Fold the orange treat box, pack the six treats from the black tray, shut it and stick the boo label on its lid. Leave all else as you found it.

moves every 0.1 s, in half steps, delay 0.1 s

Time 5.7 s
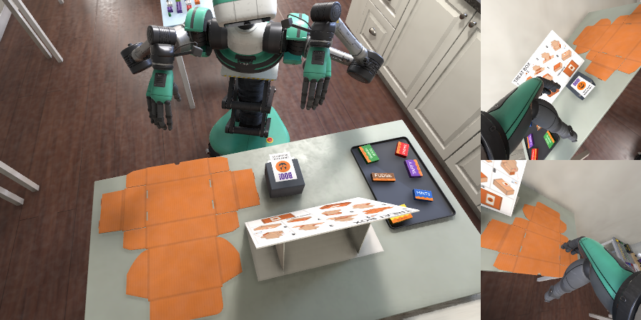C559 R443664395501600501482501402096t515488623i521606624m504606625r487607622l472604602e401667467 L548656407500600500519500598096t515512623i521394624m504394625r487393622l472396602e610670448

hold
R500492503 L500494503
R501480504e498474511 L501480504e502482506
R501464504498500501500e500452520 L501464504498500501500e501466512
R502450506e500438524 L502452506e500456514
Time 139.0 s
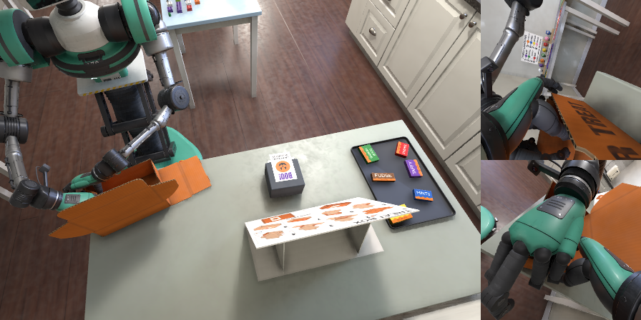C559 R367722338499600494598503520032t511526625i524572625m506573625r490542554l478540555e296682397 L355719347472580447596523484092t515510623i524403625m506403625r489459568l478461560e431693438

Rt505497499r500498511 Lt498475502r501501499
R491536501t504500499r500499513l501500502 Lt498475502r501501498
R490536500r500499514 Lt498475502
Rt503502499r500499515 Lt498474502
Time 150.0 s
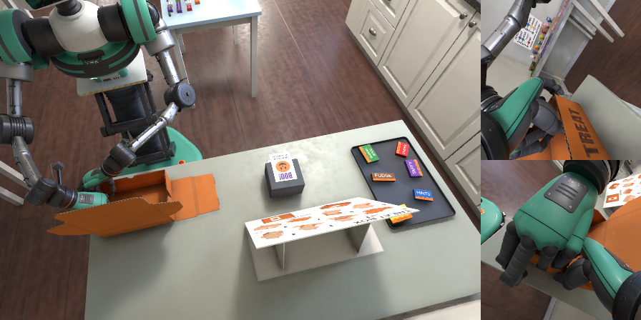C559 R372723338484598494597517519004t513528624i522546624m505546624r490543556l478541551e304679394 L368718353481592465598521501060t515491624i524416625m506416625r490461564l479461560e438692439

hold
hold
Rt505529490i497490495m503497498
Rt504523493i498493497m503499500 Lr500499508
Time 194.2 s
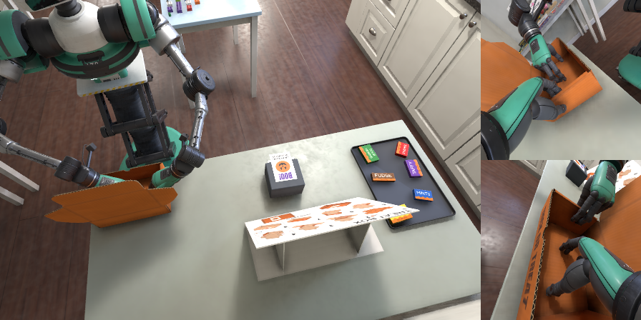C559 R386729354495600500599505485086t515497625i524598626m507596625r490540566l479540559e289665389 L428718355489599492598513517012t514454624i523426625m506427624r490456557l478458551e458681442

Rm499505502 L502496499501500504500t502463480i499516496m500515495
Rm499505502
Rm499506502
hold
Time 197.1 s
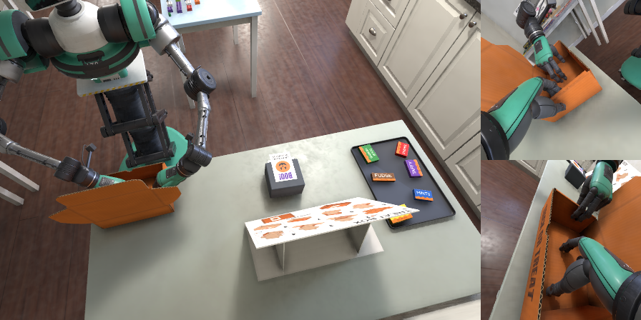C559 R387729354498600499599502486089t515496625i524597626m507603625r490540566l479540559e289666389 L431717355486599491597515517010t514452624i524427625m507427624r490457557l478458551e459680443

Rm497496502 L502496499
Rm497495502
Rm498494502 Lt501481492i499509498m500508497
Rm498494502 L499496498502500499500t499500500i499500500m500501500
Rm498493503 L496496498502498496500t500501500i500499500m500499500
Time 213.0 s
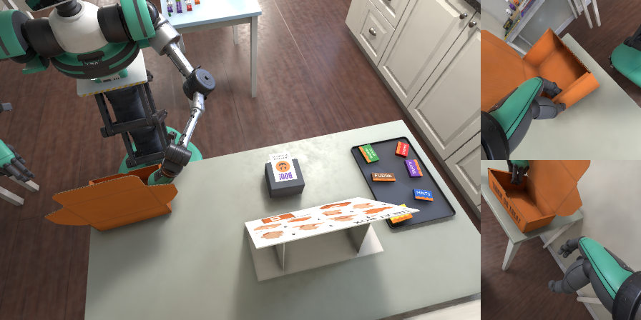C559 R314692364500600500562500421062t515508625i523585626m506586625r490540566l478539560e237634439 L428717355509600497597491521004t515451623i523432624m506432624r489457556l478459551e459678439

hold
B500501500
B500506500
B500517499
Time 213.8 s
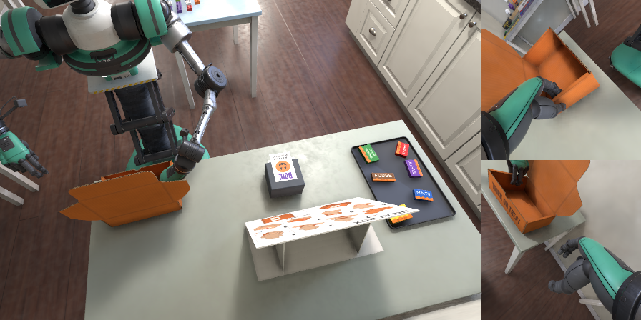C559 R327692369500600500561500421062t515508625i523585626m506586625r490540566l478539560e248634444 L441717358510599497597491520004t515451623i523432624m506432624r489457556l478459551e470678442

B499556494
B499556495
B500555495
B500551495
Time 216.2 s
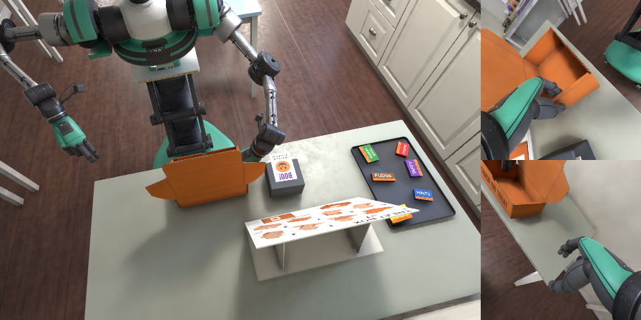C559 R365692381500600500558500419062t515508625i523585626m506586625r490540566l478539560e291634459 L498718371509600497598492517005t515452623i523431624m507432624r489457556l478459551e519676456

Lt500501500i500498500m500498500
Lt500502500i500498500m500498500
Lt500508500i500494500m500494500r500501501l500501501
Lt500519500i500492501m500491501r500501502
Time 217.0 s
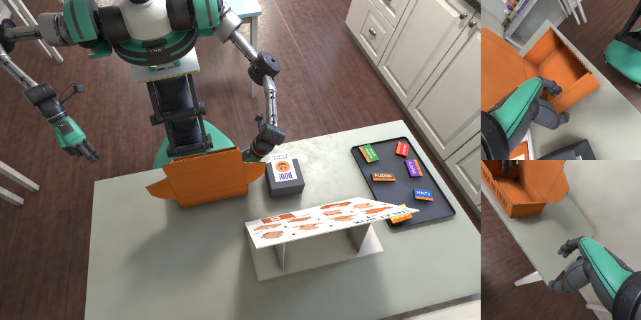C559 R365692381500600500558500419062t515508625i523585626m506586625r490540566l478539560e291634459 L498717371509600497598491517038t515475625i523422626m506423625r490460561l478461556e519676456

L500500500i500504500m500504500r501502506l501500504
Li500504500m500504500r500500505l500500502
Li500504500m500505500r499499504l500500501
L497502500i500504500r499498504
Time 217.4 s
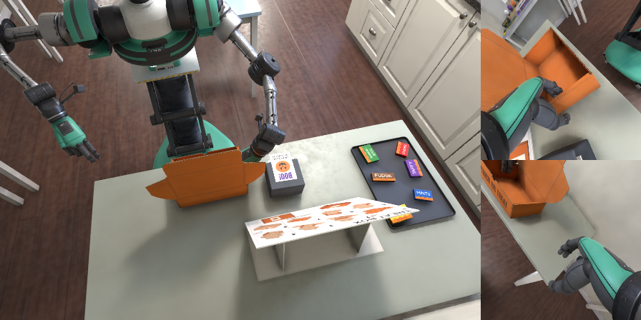C559 R365692381500600500558500419062t515508625i523585626m506586625r490540566l478539560e291634459 L498717371509599496598491517035t515476624i524426626m506427625r491462566l479461559e519676456

Lr499498503
L494502499r500498502
L494502499
L494502499
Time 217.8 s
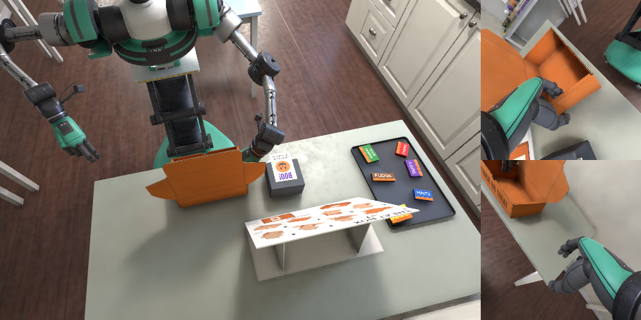C559 R365692381500600500558500419062t515508625i523585626m506586625r490540566l478539560e291634459 L497717371509599496598491517031t515476624i524430626m506430625r490459568l479461559e519676455

L494496499t500503500i500497500m500497500r500499500
L494470499t500507500i500493500m500493500
L497442500t500507500r500500499
L500422500
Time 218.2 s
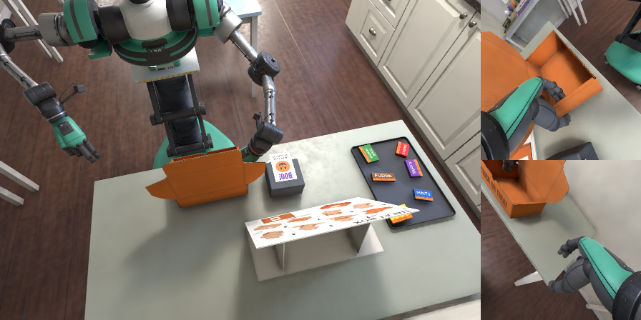C559 R365692381500600500558500419062t515508625i523585626m506586625r490540566l478539560e291634459 L496711370509599497598491517043t515482624i524424626m506424625r490459568l479461559e520674455

L502420503500496500500i500499500r500501499
L518446522500474503500t500506500i500495500m500494500r500501499
L536476540499450506500t500510500i500490500m500490500r500501498
L544492552499440506500r500500499
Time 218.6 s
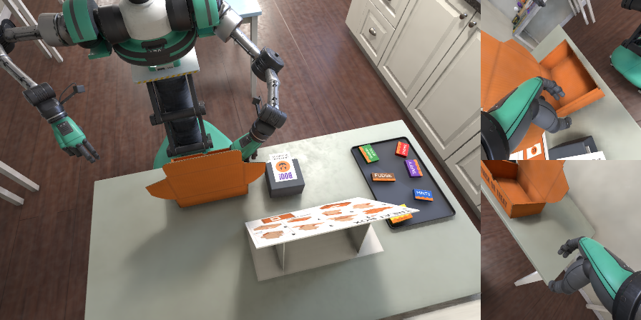C559 R365692381500600500558500419062t515508625i523585626m506586625r490540566l478539560e291634459 L500699375508600498593493536055t515488625i524418626m506418625r490460567l479461559e525673461

L544494552499438506500
L543494550499438506500e546490595
L543492550499440506500
L543492550499440506500
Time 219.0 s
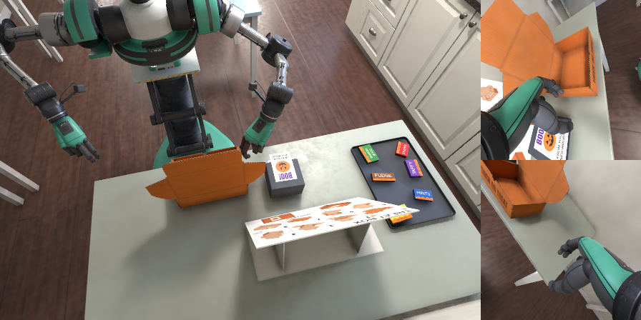C559 R365692381500600500558500419062t515508625i523585626m506586625r490540566l478539560e291634459 L510698387505600500567497574065t515493624i524413626m506413625r490460566l479461559e535671483

L543492550499440506500
L542494551499440506500
L538494546499444506500e515454580
L524494530500464503500e504482546
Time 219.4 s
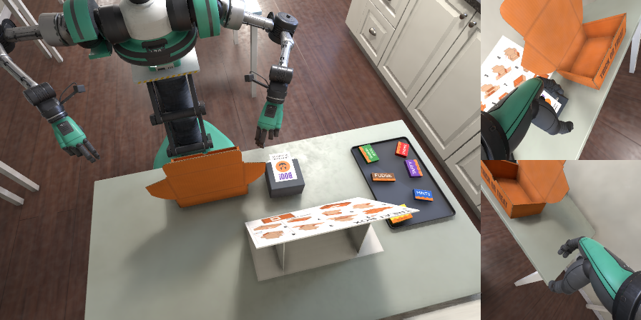C559 R366692381500600500558500419062t515508625i523585626m506586625r490540566l478539560e291634459 L518696396501600500533500595065t515493624i524413626m506413625r490460566l479461559e540663498

Le500498514
hold
hold
hold
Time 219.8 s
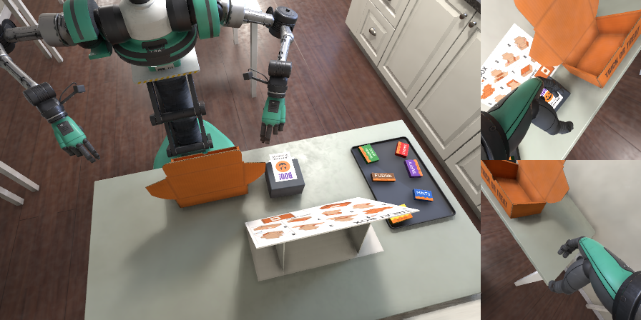C559 R365692381500600500558500419062t515508625i523585626m506586625r490540566l478539560e291634459 L520696399500600500522500598065t515493624i524413626m506413625r490460566l479461559e540661504

hold
R500494500e498492501 L500496503
R500482500e500472500 L498482501e497488502
R500464500e501450502 L500464500e496474501
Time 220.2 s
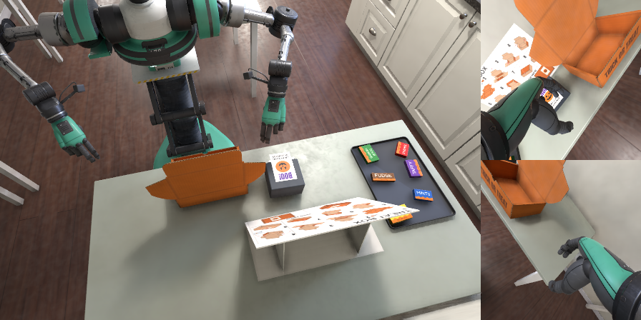C559 R365690381500600500558500419062t515508625i523585626m506586625r490540566l478539560e291632459 L520694399500600500522500597065t515493624i524413626m506413625r490460566l479461559e540660504

R500452503e500444503 L501452502e496464501
R500448503e500444503 L501448502498500501500e496462501
R500452500e501448502 L500452500e497464500
R500466500e500460500 L500464500e496470498
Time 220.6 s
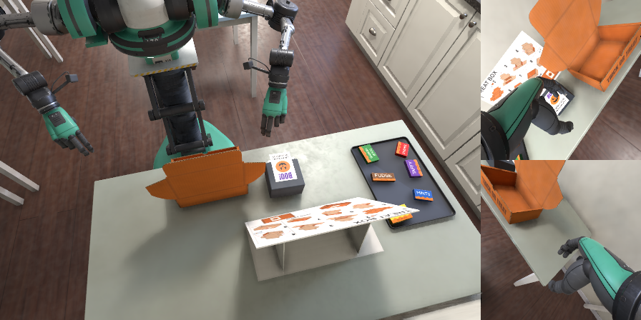C559 R365679381500600500558500419062t515508625i523585626m506586625r490540566l478539560e291620459 L520683399500600499522501597065t515493624i524413626m506413625r490460566l479461559e539652504

R500476497e499464498 L500478500502500499500e494472499
R500490497e500472497 Le494480499
L500500500
hold
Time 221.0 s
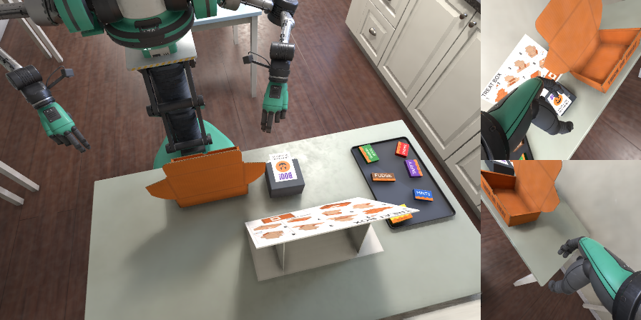C559 R365677381500600500559500419062t515508625i523585626m506586625r490540566l478539560e291614458 L520681399500600500522500597065t515493624i524413626m506413625r490460566l479461559e538648504

R500498500
hold
L500498500 B500501500
B501505498
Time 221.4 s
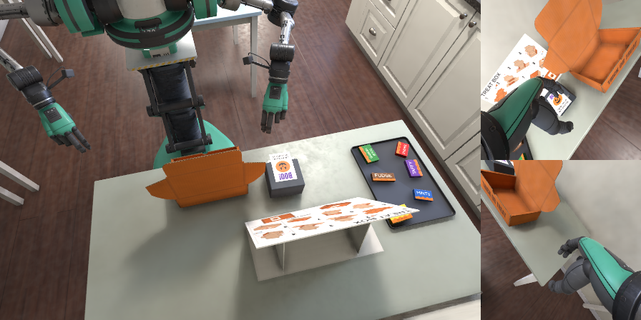C559 R366677381500600500559500419062t515508625i523585626m506586625r490540566l478539560e291614458 L520681399500600500522500597065t515493624i524413626m506413625r490460566l479461559e539648504

B502512493
B503520488
B504529484
B505537481
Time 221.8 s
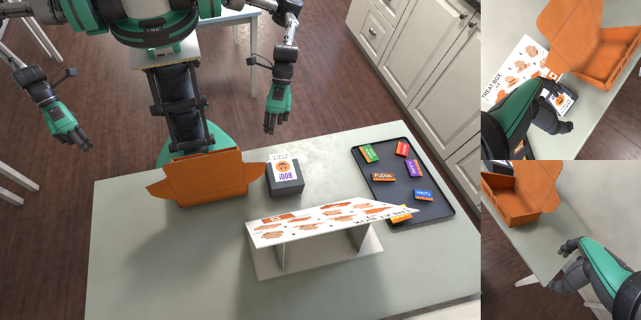C559 R370677383500600500556500417062t515508625i523585626m506586625r490540566l478539560e299614463 L525680396501600500526500597065t515493624i524413626m506413625r490460566l479461559e547648500

B506543477
B507548473
B509554470
B510558468
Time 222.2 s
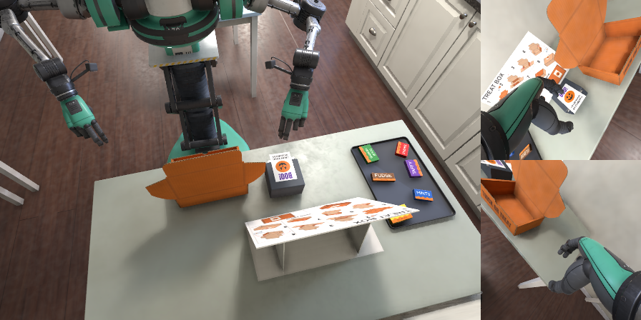C559 R381677388500600500550500413062t515508625i523585626m506586625r490540566l478539560e312614471 L536680390501600500532500595065t515493624i524413626m506413625r490460566l479461559e562648494

L503502498501500502500 B510560467
B509561467
B509562466
B510561466
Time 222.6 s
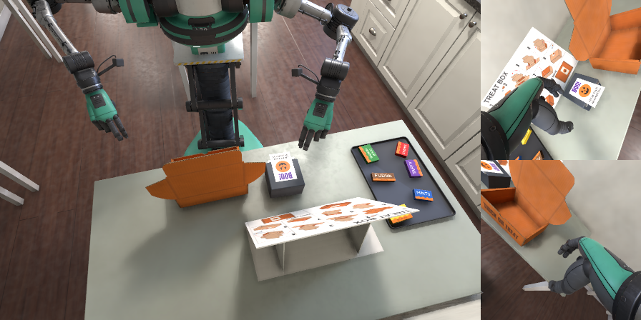C559 R399676394500600500540500408062t515508625i523585626m506586625r490540566l478539560e343614485 L554681378500600500543500590065t515493624i524413626m506413625r490460566l479461559e594648477

B510558468
B509554471
B507550473
B506544476
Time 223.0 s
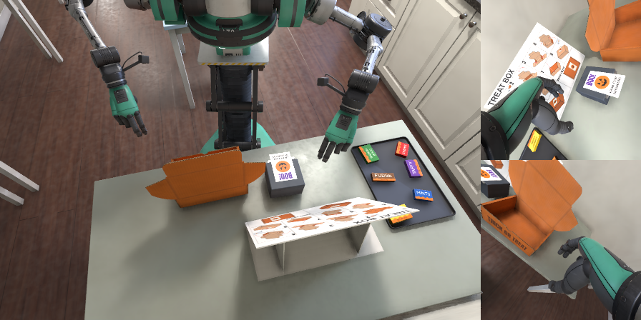C559 R415676396499600500531500405062t515508625i523585626m506586625r490540566l478539560e367614493 L567681367500600500551500586065t515493624i524413626m506413625r490460566l479461559e616648461

B506537479
B505530483
B503522488
B502513493
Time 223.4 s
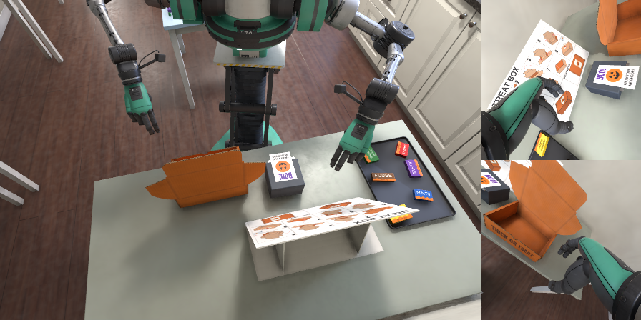C559 R423676398499600500527500404062t515508625i523585626m506586625r490540566l478539560e378614496 L574681361500600500555500584065t515493624i524413626m506413625r490460566l479461559e626648453

B501505497
hold
hold
hold
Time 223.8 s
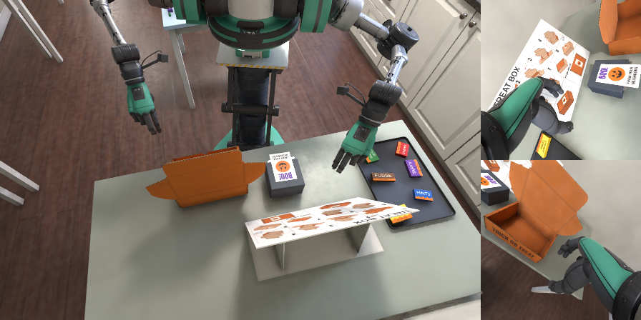C559 R423677398500600500526500403062t515508625i523585626m506586625r490540566l478539560e382614497 L574680360500600500556500583065t515493624i524413626m506413625r490460566l479461559e629648451

hold
hold
hold
hold
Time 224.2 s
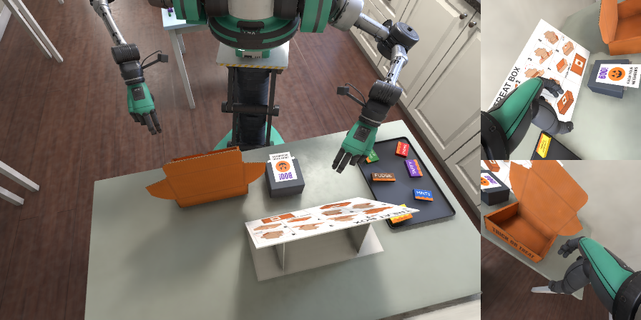C559 R424676398500600500526500403062t515508625i523585626m506586625r490540566l478539560e382614497 L575681359500600500556500583065t515493624i524413626m506413625r490460566l479461559e629648451

hold
hold
L502500499499498498500
L504502495498494497500e494514499
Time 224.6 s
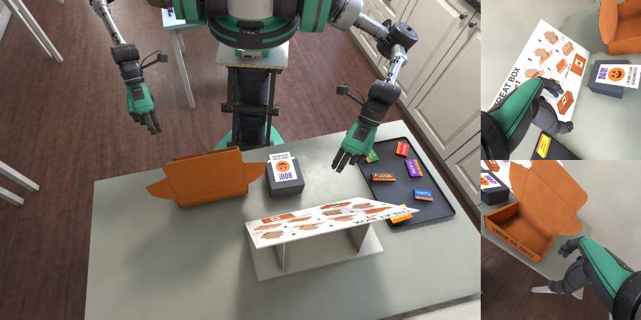C559 R424677398500600500526500403062t515508625i523585626m506586625r490540566l478539560e382614497 L574681359500600500555500583065t515493624i524413626m506413625r490460566l479461559e629648451

L505502494497492495500e488528501
L507500493493488493500e484534502
L512500489491482491500e481538501
L520500486490474490500e475546503
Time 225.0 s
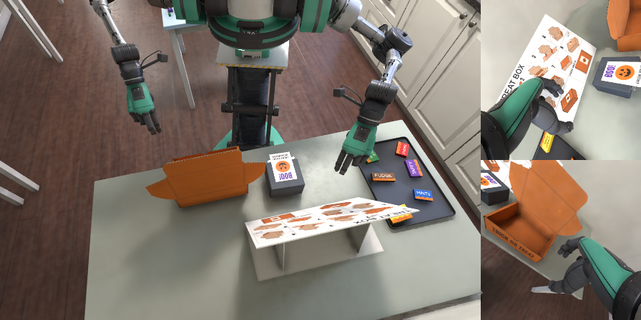C559 R424677398500600500526500403062t515508625i523585626m506586625r490540566l478539560e382614497 L577681357505600496547501588065t515493624i524413626m506413625r490460566l479461559e626655451

L527496486489468491500e469552505
L535492487486460490500e466556507
L546490492486452490500e460560509
L558488498485444493500e452560512
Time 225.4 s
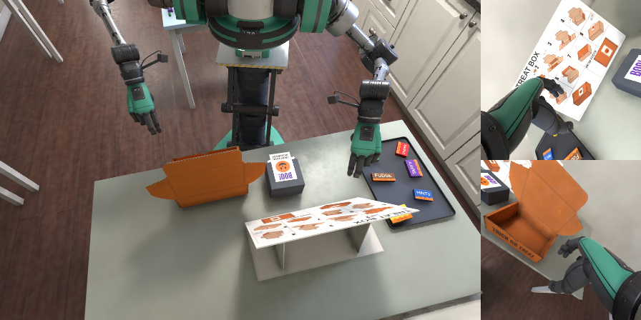C559 R424677398500600500526500403062t515508625i523585626m506586625r490540566l478539560e382614497 L585680355514599490519507598065t515493624i524413626m506413625r490460566l479461559e618667453

L567486508485438496500e448558517
L577488521485432496500e445558520
L584492536484424499500e439556521
L589502549486418505500e435552522
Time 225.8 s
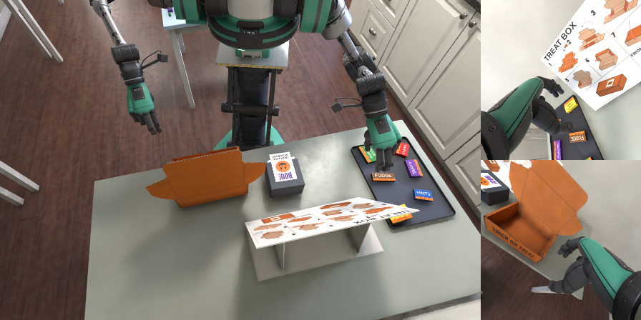C559 R424677398500600500526500403062t515508625i523585626m506586625r490540566l478539560e382614497 L599678358520597488476517596065t515493624i524413626m506413625r490460566l479461559e609677456

L587518560488410511500e428548520
L580544568491404519500e422544514
L564566569495402523500e415538509
L542580566497406524500e416530503
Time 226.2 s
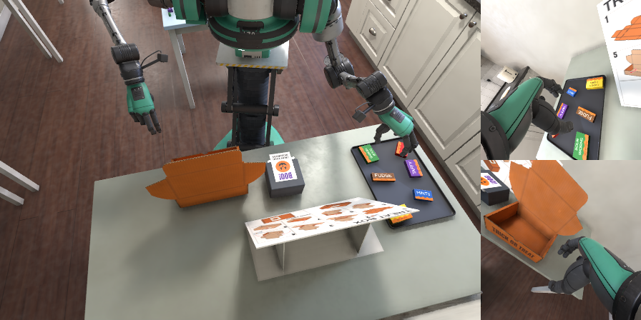C559 R424676398500600500526500403062t515508625i523585626m506586625r490540566l478539560e382614497 L617685372514599493419516556065t515493624i524413626m506413625r490460566l479461559e594688460

L521582561500414520500e421522500
L509576557500426514500e430516501
L497564551503438510500e438512500
L493552545505450507500e452508498
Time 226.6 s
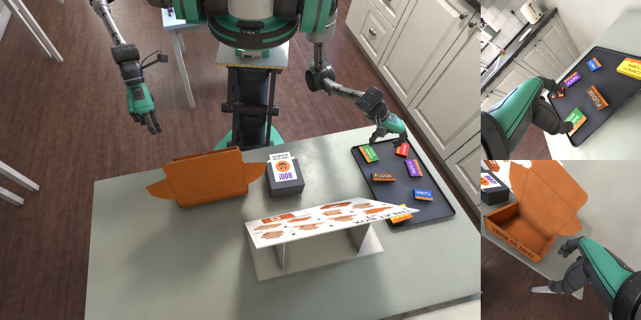C559 R424677398500600500526500403062t515508625i523585626m506586625r490540566l478539560e382614497 L620702386503600497400502500065t515493624i524413626m506413625r490460566l479461559e576693461

L492538533505464504500e464504498
L492524520504476502500
L497512510
L500504503
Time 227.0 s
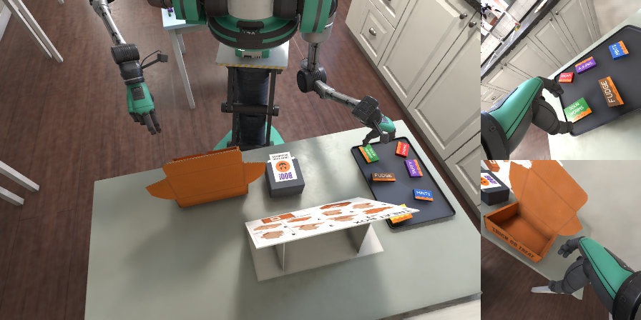C559 R424676398500600500526500403062t515508625i523585626m506586625r490540566l478539560e382614497 L618709392500600500403500475065t515493624i524413626m506413625r490460566l479461559e568694461

hold
L500498500500500500500
hold
L500500500
hold
L499502498
hold
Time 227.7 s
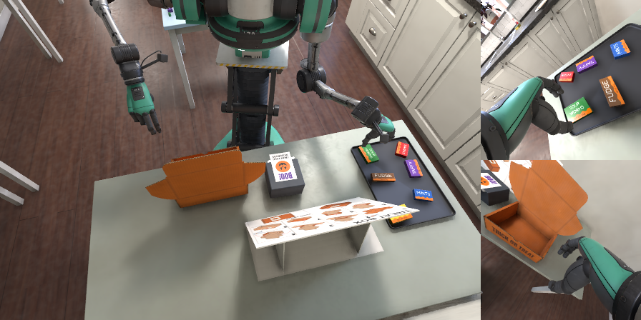C559 R424676398500600500526500403062t515508625i523585626m506586625r490540566l478539560e382614497 L618710392500600500403500475065t515493624i524413626m506413625r490460566l479461559e568694461

hold
hold
L506544498500498500500t500501500i500499500m500499500
L509586496500496500500
L506586498
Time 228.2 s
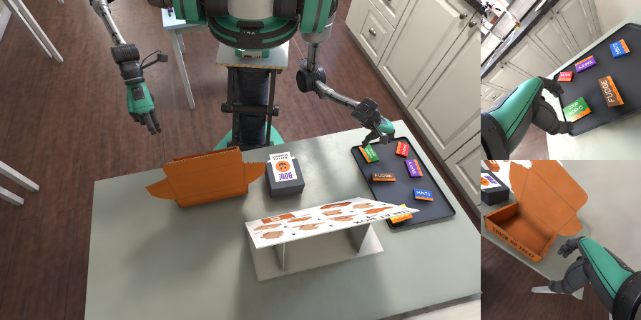C559 R424676398500600500526500403062t515508625i523585626m506586625r490540566l478539560e382614497 L619716392500600500403500474066t515494624i524413626m506413625r490460566l479461559e566695462

L502564499
L500536500
hold
hold
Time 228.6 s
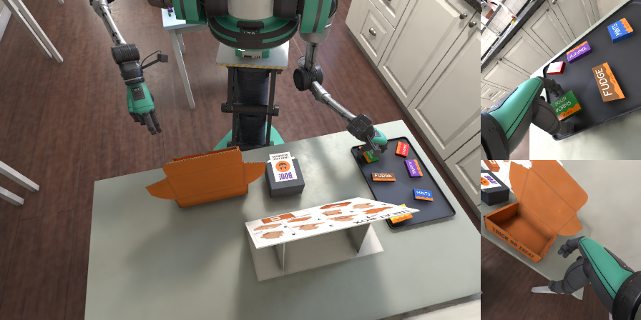C559 R424676398500600500526500403062t515508625i523585626m506586625r490540566l478539560e382614497 L619728392500600500404500473067t514494624i524412626m506412625r490460566l479461559e565695464

Lt500497500i500502500m500503500
Lt500495500i500504500m500505500
hold
Lt500495500i500504500m500505500
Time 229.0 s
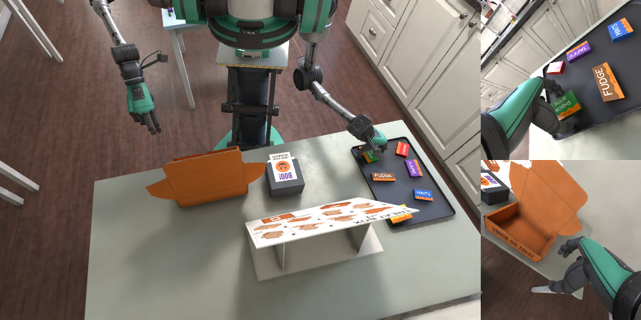C559 R424676398500600500526500403062t515508625i523585626m506586625r490540566l478539560e382614497 L619728392500600500404500474062t515493624i524415626m506416625r490460566l479461559e565695464

Lt500495500i500504500m500505500
Li500505500m500505500
Lt500495500i500505500m500505500
Lt500495500i500505500m500505500
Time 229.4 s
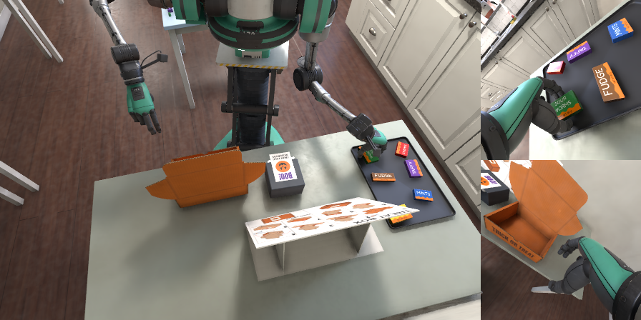C559 R424676398500600500526500403062t515508625i523585626m506586625r490540566l478539560e382614497 L619727392500600500404500474052t515489624i524421626m506422625r490460566l479461559e565695464

Li500505500m500505500
Lt500495500i500506500m500505500
Lt500495500i500506500m500501500
Lt501500500i500506500m500499500
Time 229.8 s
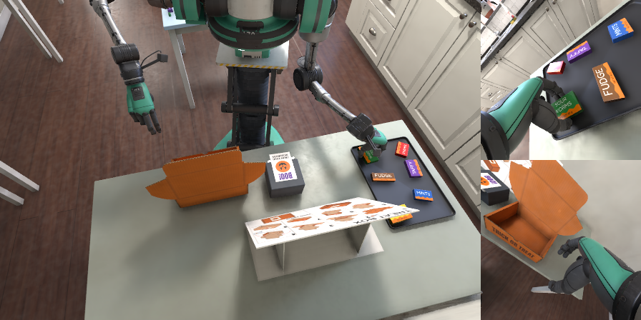C559 R424676398500600500526500403062t515508625i523585626m506586625r490540566l478539560e382614497 L619727392500600500404500474046t515487625i524427626m506426625r490460566l479461559e565695464

Lt500496500i500502500m500502500r500500499
Lt501491499i499503499m500504499r500500498l500500499
Lt501486498i499505498m500506498r500500497l501500497
Lr500500497
Lt501486499i500507499m500506499r500500497l501499497
Lr500500497
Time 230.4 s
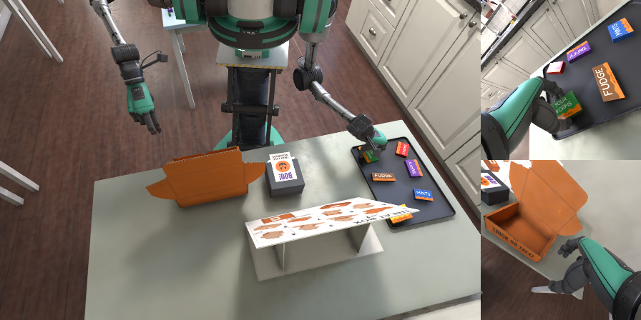C559 R424677398500600500526500403062t515508625i523585626m506586625r490540566l478539560e382614497 L619728392500600500404500474044t515486624i523427625m507427625r490460563l479461557e565695464

Lr500500497l500500498
Lr500500497l500500498
hold
L500494500r500499497l500499498
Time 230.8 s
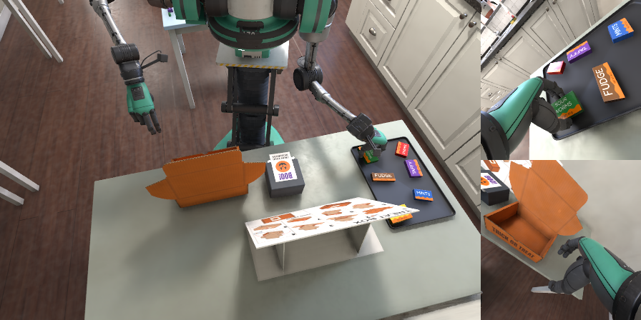C559 R424676398500600500526500403062t515508625i523585626m506586625r490540566l478539560e382614497 L619727392500600500404500474043t515486625i524428626m507427625r490460560l479460554e565695464

L497452500
L493410497500506500500e514498485
L474406494500522500500r499499498l500499499e515498497
L447426488500540500500e508500511
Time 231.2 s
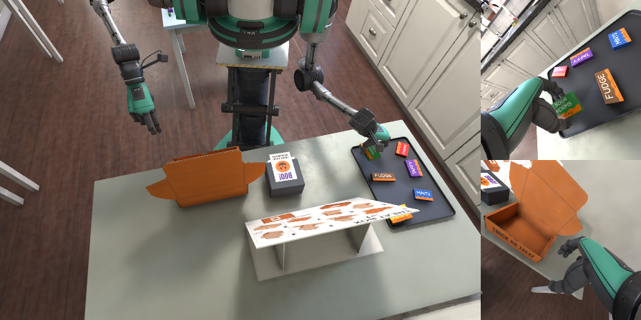C559 R424676398500600500526500403062t515508625i523585626m506586625r490540566l478539560e382614497 L618715391500600500403500477043t515486625i524428626m507427625r490459557l479459552e567695463

L425450485502558499500
L411466482503570500500r500498499l500500499
L404472480501574502500
L404474475500574500500e547498531
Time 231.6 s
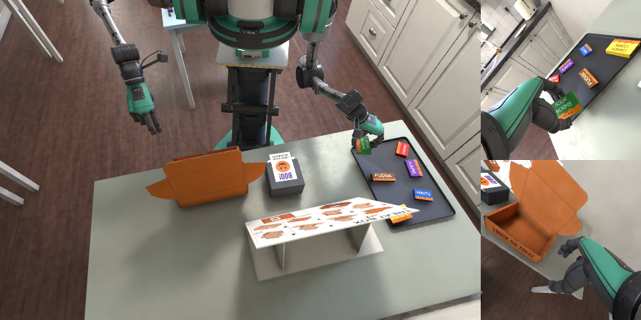C559 R424677398500600500526500403062t515508625i523585626m506586625r490540566l478539560e382614497 L601705387500600500403500522043t515486625i524428626m507427625r490457556l478458551e567695470

L403476464500576500500e582490508
L402478452502576503500e565490481
L399480452502576503500e531494471
L392482459500578503500e515496472
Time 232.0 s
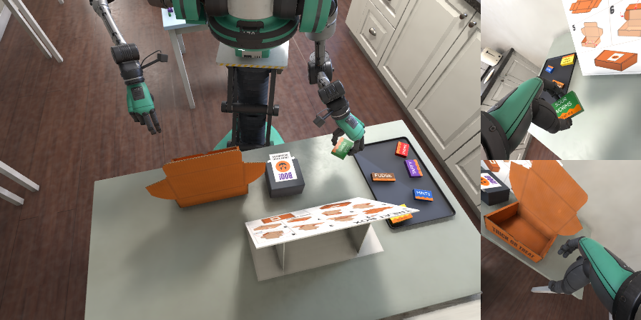C559 R424676398500600500526500403062t515508625i523585626m506586625r490540566l478539560e382614497 L583700380501600500425501566043t515486625i524428626m507427625r490457556l478459551e579694469

L390484473500576503500
L389488486500574503500
L388494499500574503500
L387498510500574503500
